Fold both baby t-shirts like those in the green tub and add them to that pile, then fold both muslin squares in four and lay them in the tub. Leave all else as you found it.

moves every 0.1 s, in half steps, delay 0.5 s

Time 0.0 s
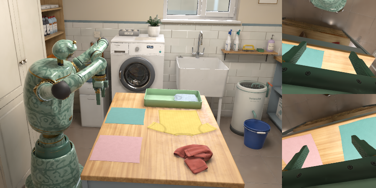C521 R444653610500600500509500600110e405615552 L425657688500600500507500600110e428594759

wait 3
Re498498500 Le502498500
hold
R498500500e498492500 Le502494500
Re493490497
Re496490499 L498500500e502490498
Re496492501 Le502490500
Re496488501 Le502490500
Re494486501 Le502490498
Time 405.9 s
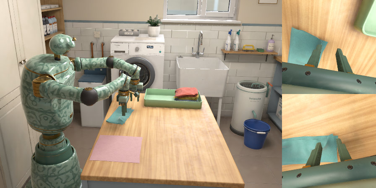C521 R478681623501600500482500402037e436628563 L493682678499600500599501487037e447625733

R488498501500530498500 L500498492500518502500
R490500498502530498500 L500498490500516500500
R490500498502530498500 L500500490500516500500
R490498498500530498500 L498500490500518500500
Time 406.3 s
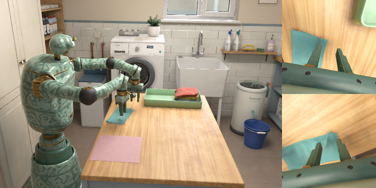C521 R476681622503600501460502408037e435626561 L493682675499600500596501474037e447626731

R488498501502530498500 L498500490500518500500
R488498501502530498500 L498500490500518502500
R488498501502530498500 L500500490498518502500
R490498500502530498500 L500500490498518500500
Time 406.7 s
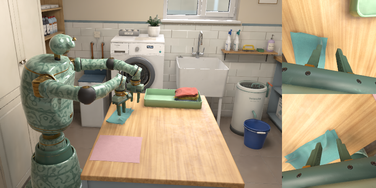C521 R474681622505600501440504420037e434624559 L493682673497600500592502461037e448627728

R490500500500528498500 L498498490500516500500
R488500501500530498500 L497498488500516500500
R488498501502530498500 L497500488500518500500
R488498501502530498500 L498502490500518502500
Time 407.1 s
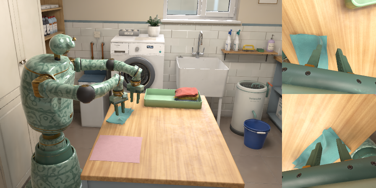C521 R471681622507600501422506437037e433622558 L493682671496600500586503448037e448628726

R488500501502530498500 L498500490500518502500
R488500503502530498500 L497500488500518500500
R488498501504528498500 L497500488498516500500
R486498503504528496500 L497500488498514502500
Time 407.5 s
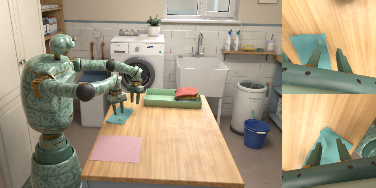C521 R469681622509600500410508457037e433619558 L493682669496600500578503437037e448629723

R486500505504530496500 L497500488500514502500
R484500505506530496500 L495500488498514500500
R484500505506530496500 L495500488498516500500
R484500507506528498500 L495500486500516502500
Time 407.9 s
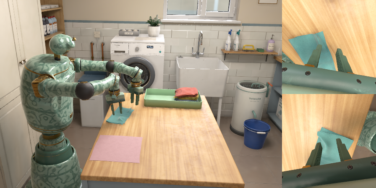C521 R467681622511599500403511479037e432617557 L493683666494600500569504427037e448630720

R484500509506528498500 L495500486500516502500
R484502507504530496500 L493500486498514502500
R482502509504530496500 L493500486498514502500
R484500511506528496500 L493500488498516502500
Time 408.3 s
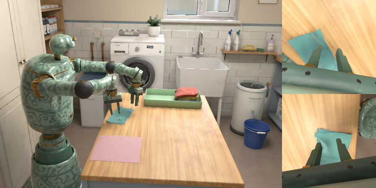C521 R464681623515599500401515502037e431615556 L492683664493600500560504420037e449631718

R486500511506528496500 L493502486498516502500
R486502511506530496500 L493502486498514502500
R486502511506530496500 L493500486500514500500
R488502511504530496500 L491500486500516500500
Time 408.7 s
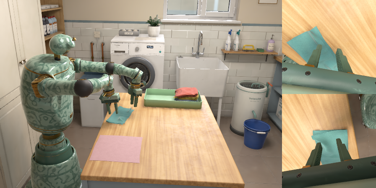C521 R460682626518598500406517528037e431613557 L491683660491600500549505413037e448632714

R490502510504530496500 L491500486498516502500
R493502512506530498500 L493502486498514502500
R494502510506530498500 L493502486498514502500
R496502510506528496500 L491500486498516502500
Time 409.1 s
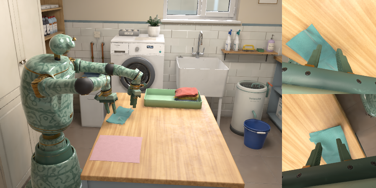C521 R457682628522598500415519549037e432611559 L490684657490599501538505408037e448633711

R499500512506528496500 L489500486498514502500
R501500512508528498500 L491502488498510502500
R501502512510528498500 L491502488498508502500
R501504512510530498500 L489502486498508500500
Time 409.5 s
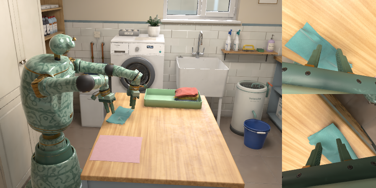C521 R456683630523597498427518566037e433609562 L489684654488599501528504404037e448633709

R499504514510528498500 L487502487498510500500
R499502516510528498500 L487500489498510502500
R501502516510528498500 L487500487498510502500
R501502514508528498500 L487502487498510502500
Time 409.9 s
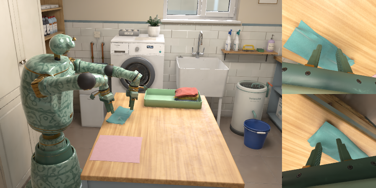C521 R456683633526597499444516582037e434607565 L487685651486599500520503402037e448634706

R501504516508528498500 L487504489498510502500
R501504518510530496500 L487502489498508502500
R501504518510530496500 L485502487498508502500
R501502516510528498500 L485502487498510502500
